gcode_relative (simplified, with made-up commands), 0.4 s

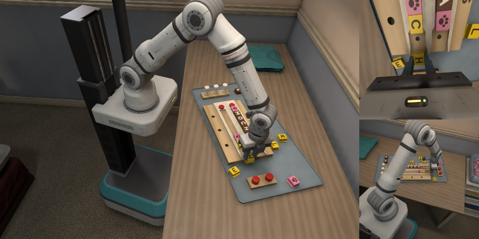R 580 -90 58, 1 0 -100, 83 56 1, 27. Base. Camera 512 -708 826, -25 66 -71, 93 36 1

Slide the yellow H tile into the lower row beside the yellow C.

G91 G1 X-17.8 Y27.0 Z-8.5 A0.0 B0.0 C0.0 S18.8
